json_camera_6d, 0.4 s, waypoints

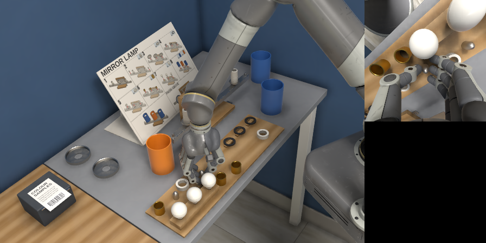R 62 156 1270, 5 79 62, -98 15 -11, 16, tips 0 -20 175, 30 17 177, 0 20 178, -30 17 177. Base. Camera 948, -9 -78 -62
{"arm": {"position": [0.062, 0.156, 1.270], "rotation": [0.177, 0.600, -0.780, -0.983, 0.152, -0.106], "gripper": 0.016, "thumb": [0.000, -0.020, 0.175], "index": [0.030, 0.017, 0.177], "middle": [0.000, 0.020, 0.178], "ring": [-0.030, 0.017, 0.177]}, "base": [0.000, 0.000, 0.000]}

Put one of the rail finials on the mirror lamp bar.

{"arm": {"position": [0.058, 0.117, 1.239], "rotation": [0.177, 0.600, -0.780, -0.983, 0.151, -0.106], "gripper": 0.000, "thumb": [0.000, -0.016, 0.175], "index": [0.030, 0.015, 0.178], "middle": [0.000, 0.016, 0.178], "ring": [-0.030, 0.015, 0.178]}, "base": [0.000, 0.000, 0.000]}
